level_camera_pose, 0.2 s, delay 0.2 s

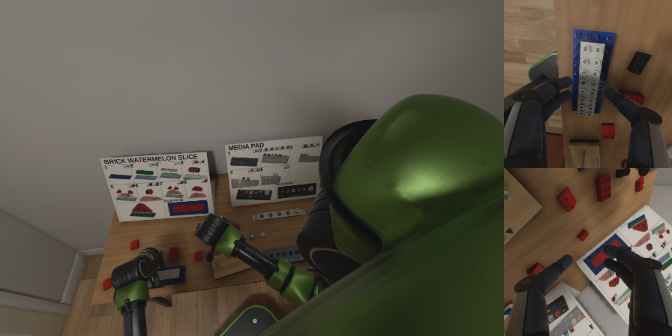R -165 826 327, -51 78 37, -80 -58 11, 44, tips 0 -31 145, 12 30 147, -12 30 147. L -338 903 206, 1 100 -7, -12 7 99, 46, tips 0 32 145, 12 -31 146, -12 -31 147. Base. Camera 1814, 0 79 61, 100 0 0
R459706332449578537420442511044t500500500i500500500m500500500 L416726301501600493488507599046t500500500i500500500m500500500 B500500500

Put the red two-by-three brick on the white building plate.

R457703331450576541425438525045 L416723301501600493487507599045i500501501
